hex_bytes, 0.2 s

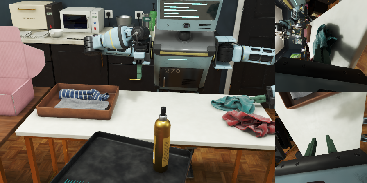R 12 504 1254, -2 98 -18, 11 18 98, 30. L 600 633 1249, -94 26 22, 25 97 -7, 3. Base. Camera 1477, 0 43 90, 100 -1 0

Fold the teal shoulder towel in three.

800800800800800800B907FC7407F77CD7E77FEF7B800800800
